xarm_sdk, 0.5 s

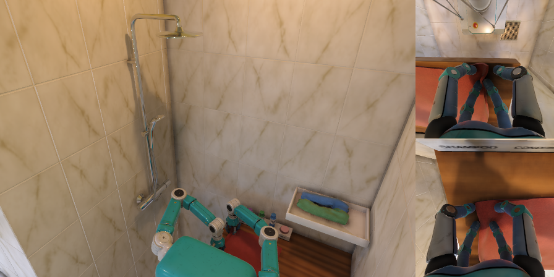R 494 67 18, 1 0 -100, -70 -71 0, 39, tips 0 -31 123, 31 0 123, 0 22 126, -22 0 127. L 305 73 17, 0 -7 -100, -70 71 -5, 29, tips 0 29 123, 28 0 123, 0 -13 126, -5 0 122. Base. Camera -615 -357 1357, 77 42 -49, 47 -88 0
right.set_servo_cartesian([494.1, 66.6, 17.9, -179.9, -0.4, -44.7])
right.set_gripper_position(264)
right.move_thumb(0.0, -30.9, 123.1)
right.move_index(31.1, 0.0, 123.0)
right.move_middle(0.0, 21.6, 126.2)
right.move_ring(-22.3, 0.0, 126.8)
left.set_servo_cartesian([304.9, 72.6, 17.4, -177.0, -3.0, -135.5])
left.set_gripper_position(192)
left.move_thumb(0.0, 28.7, 123.2)
left.move_index(28.4, 0.0, 123.1)
left.move_middle(0.0, -13.3, 125.7)
left.move_ring(-5.5, 0.0, 122.5)
base.move(0.0, 0.0, 0.0)

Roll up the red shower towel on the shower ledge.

right.set_servo_cartesian([494.4, 66.7, 17.0, -179.9, -0.4, -44.7])
right.set_gripper_position(219)
right.move_thumb(0.0, -30.7, 123.1)
right.move_index(31.2, 0.0, 123.0)
right.move_middle(0.0, 14.8, 124.9)
right.move_ring(-11.4, 0.0, 123.7)
left.set_servo_cartesian([304.9, 72.7, 17.1, -177.1, -3.0, -135.5])
left.set_gripper_position(92)
left.move_index(28.0, 0.0, 123.0)
left.move_middle(0.0, -5.8, 122.7)
left.move_ring(-5.6, 0.0, 122.1)
